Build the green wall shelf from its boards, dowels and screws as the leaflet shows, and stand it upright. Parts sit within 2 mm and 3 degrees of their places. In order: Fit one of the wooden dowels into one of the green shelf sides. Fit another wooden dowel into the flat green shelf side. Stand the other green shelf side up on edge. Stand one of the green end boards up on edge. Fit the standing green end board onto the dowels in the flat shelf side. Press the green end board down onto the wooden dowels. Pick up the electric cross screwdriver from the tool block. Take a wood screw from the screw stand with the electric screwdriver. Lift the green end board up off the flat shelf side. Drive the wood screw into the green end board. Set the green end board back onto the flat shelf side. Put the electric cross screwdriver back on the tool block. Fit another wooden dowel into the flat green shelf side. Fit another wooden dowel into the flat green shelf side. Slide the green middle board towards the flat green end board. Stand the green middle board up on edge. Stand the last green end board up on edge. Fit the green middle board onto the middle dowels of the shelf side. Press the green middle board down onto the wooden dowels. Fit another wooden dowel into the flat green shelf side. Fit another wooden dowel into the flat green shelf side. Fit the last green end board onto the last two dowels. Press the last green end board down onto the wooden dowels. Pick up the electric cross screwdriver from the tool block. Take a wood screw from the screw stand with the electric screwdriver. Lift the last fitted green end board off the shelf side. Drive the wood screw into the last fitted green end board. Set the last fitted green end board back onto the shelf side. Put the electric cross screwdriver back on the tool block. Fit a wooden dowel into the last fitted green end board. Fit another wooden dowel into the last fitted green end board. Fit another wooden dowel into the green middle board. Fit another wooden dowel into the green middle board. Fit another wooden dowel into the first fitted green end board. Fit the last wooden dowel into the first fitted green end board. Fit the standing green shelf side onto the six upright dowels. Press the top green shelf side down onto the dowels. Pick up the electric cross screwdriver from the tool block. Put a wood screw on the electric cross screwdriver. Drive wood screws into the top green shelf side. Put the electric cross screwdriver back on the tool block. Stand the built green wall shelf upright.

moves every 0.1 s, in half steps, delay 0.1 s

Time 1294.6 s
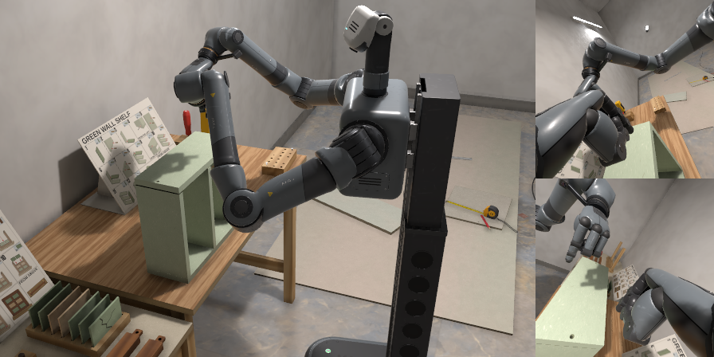C529 R443665671489595472435472430000t523544581i523547624m506544575r487540567e532678720 L463663638512595530493531405000t523456581i523453624m506456575r487460567e484682539

B528500488
B541499480
B550499475
R493506507 B554498475
L499500504 B552498477
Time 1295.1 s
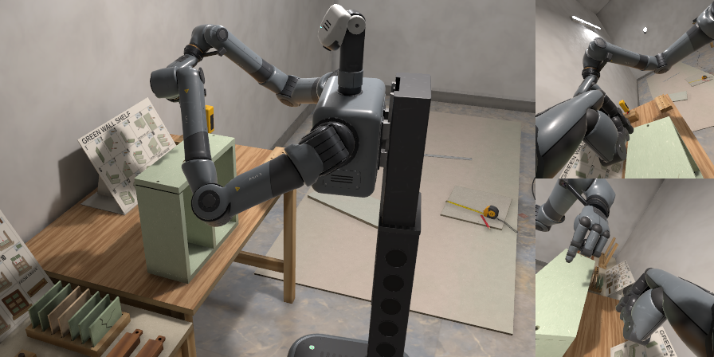C529 R425665685488595472430472434000t523544581i523547624m506544575r487540567e518678728 L442664650514595529488531406000t523456581i523453624m506456575r487460567e459682550

B546499480
R506496497 B535499487
R504496494 B521499492
hold
hold
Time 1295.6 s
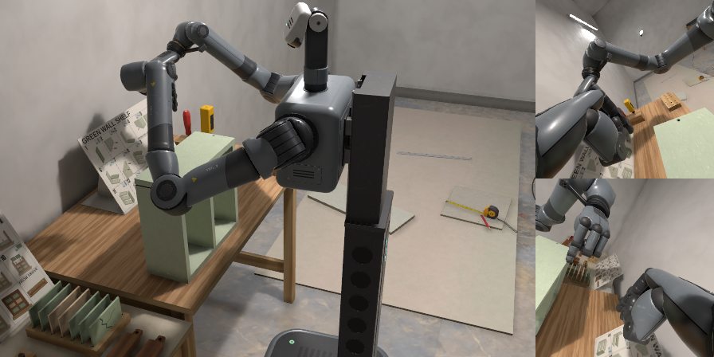C529 R413666696487595473427472437000t523544581i523547624m506544575r487540567e508678734 L429664661516595528483530406000t523456581i523453624m506456575r487460567e440682560

hold
hold
hold
hold
L500500500
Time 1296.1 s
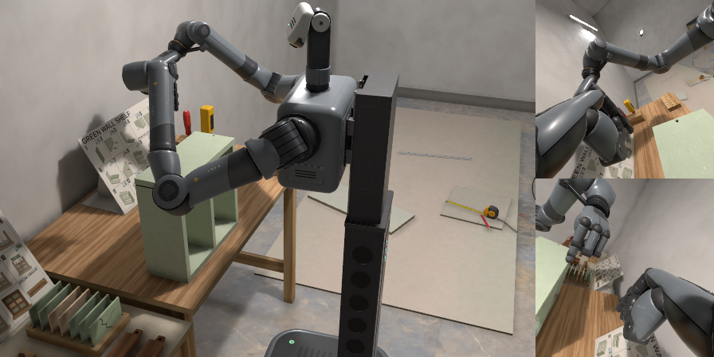C529 R414665695487595473427472437000t523544581i523547624m506544575r487540567e508678734 L429664660515595528483531406000t523456581i523453624m506456575r487460567e441682559

hold
hold
hold
Ri500501501 B500500500
Rt500500513i501514504m500500508r500500503
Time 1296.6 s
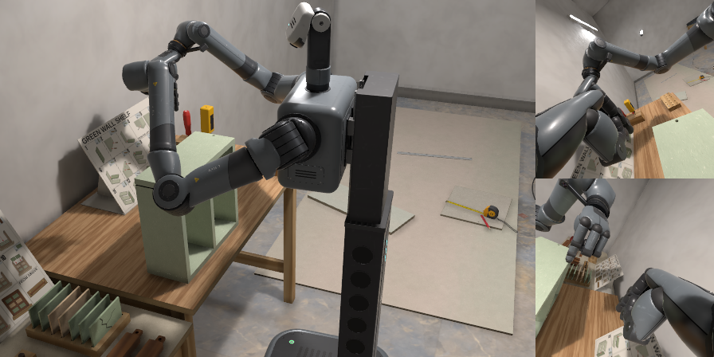C529 R414665695487595473428472437000t523544581i524547624m506544575r487540567e508678734 L430663660515595528483531406000t523456581i523453624m506456575r487460567e441682559

Rt497486534i503532505m500509527r501498519
Rt495458542i505550501m500535545r499519545
Rt494446528i504545496m500557540r496552551
Rt497458510m500548523r495566534
Rt499478498m500531504r496544512
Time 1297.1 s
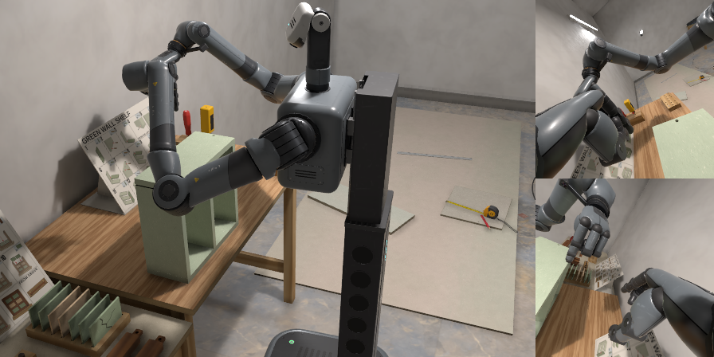C529 R414665695487595473428472437084t517496624i528600625m506593625r484582622e508678734 L430663660515595528483531406000t523456581i523453624m506456575r487460567e441682559

Rt500491498m500515499r498521499
Rm500508499r499509498
hold
R502502506t500510502i500497501m500495500r500498499
R508510523504498500500t500511502i499492501m500489500r501489500
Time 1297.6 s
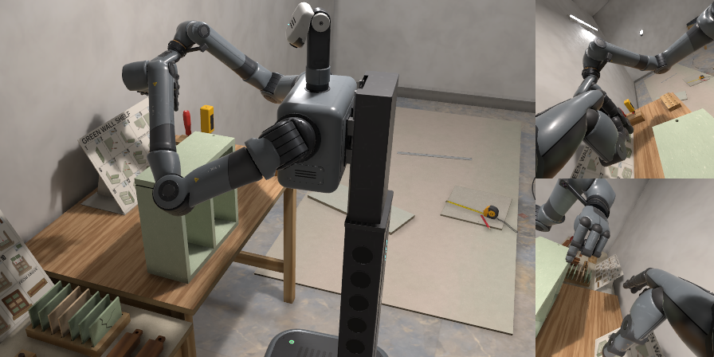C529 R414665695487595473428472437096t517489622i529603624m506606625r482605621e508678734 L430663660515595528483531406000t523456581i523453624m506456575r487460567e441682559

R517520541508496501500i499489500m500488500r501488500
R524530562510496503500t500505500i499490499m500489500r501489500
R529538578512496503500t500504500i500499499m500495500r500495500
R532544586512494503500t499504500i500498500m500496500r500497500
R534544591514494503500t499502500i500498500m500499500
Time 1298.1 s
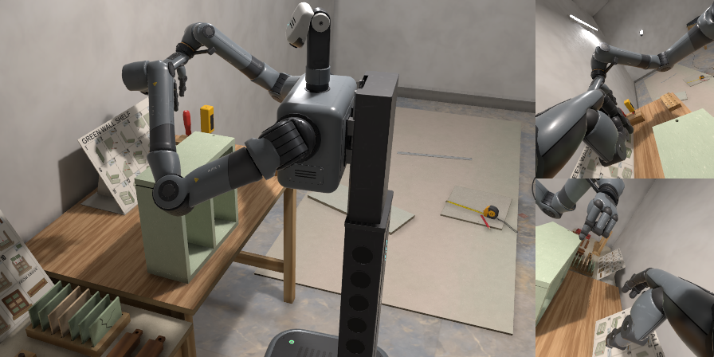C529 R421674712485597481431476432074t517501624i528592625m506592625r483591621e517680737 L430663660515595528483531406000t523456581i523453624m506456575r487460567e441682559

R534544591514494503500t500514501i499490501m500496500r500499500
R532544588514494501500t500502500i500499500m500499500
R532544590516494501500t501514500i500493500m500495500
R534544591516494503500t500495499i500504499m500501500
R534544591514494503500
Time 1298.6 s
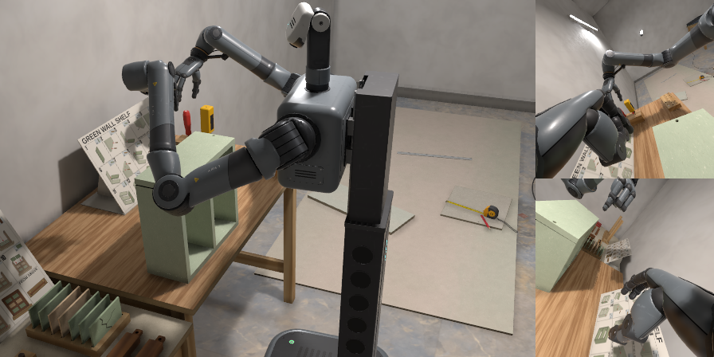C529 R431686737483598493435484425058t517512624i527585625m506588625r484590621e528681740 L430663660515595528483531406000t523456581i523453624m506456575r487460567e441682559

R534544591514494501500
R534544591516494501500i500502500
R532544588516494503500
R534544589514494503500
R534542589514494503500
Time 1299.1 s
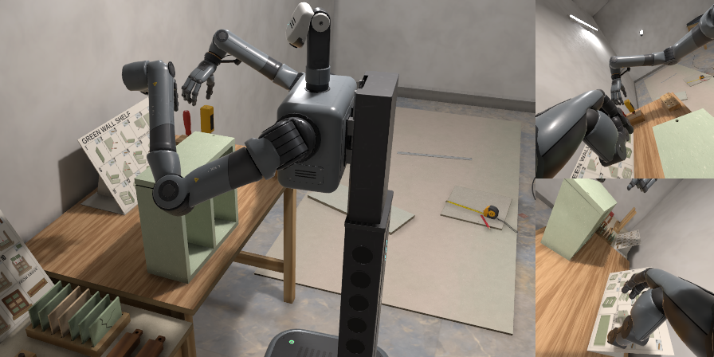C529 R440698762481598505440492420069t517504623i528590625m506590625r484590621e534681741 L430663660515595528483531406000t523456581i523453624m506456575r487460567e441682559

R530542584514496503500
R527538574514496503500
R522528558510496501500
R515518539508498501500
R507508519
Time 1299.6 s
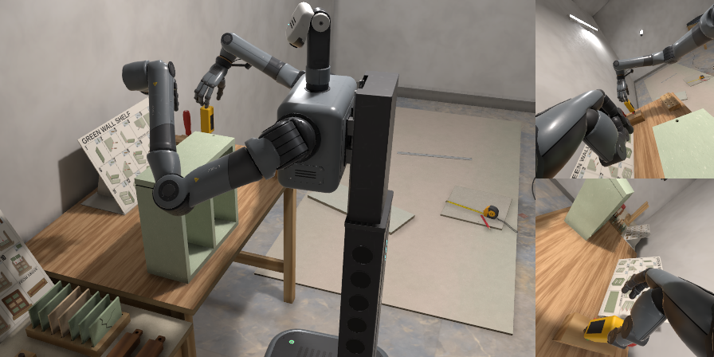C529 R447707780478597514443499418069t517504623i528590625m506590625r484590621e534679742 L430663660515595528483531406000t523456581i523453624m506456575r487460567e441682559

hold
hold
hold
hold
R492520505
